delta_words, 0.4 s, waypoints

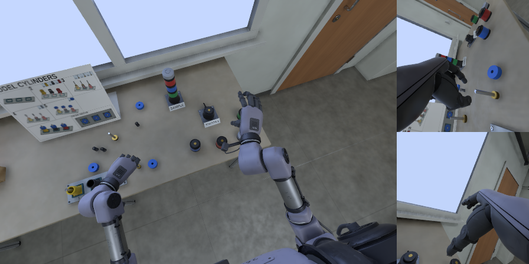R 150 561 313, -12 68 72, 24 -68 69, 96, tips 15 -12 123, 26 105 124, 5 106 125, -16 106 122, -40 102 103. L -294 729 141, -24 84 48, -68 22 -70, 19, tips 14 -23 124, 22 -69 126, 5 -43 74, -11 -40 65, -27 -38 60. Base. Camera 1685, 0 93 36, 100 0 0

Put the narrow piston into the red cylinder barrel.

R right 0 tipaway 0 L down 10 tipaway 0 open 1t500500500i500500500m500500500r500500500l500500500 B500500500
